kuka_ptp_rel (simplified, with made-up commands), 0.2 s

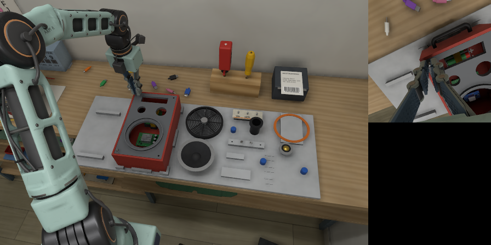R joints -32 42 -33 90 26 56 2, 565 88 132, 0 0 -100, -19 -98 0, 7. Torso joints 397. Base. Camera -47 -259 862, 55 17 -82, 17 -98 -9

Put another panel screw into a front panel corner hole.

PTP_REL {A1 -0.06, A2 0.01, A3 0.04, A4 0.17, A5 0.03, A6 -0.17, A7 0.01}
GRIP(0.0)
